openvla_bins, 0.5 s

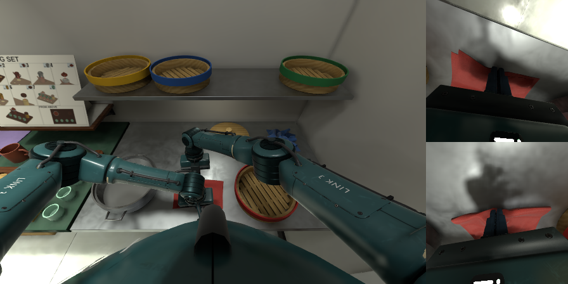R -67 159 670, 3 84 54, 100 -7 6, 2. L -56 240 600, 0 57 82, -100 7 -5, 4. Base. Head 0 46. Camera 612, 0 -70 -72

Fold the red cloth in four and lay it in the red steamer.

128 119 120 128 128 128 2 129 117 117 128 127 129 4 128 128 128 128 128
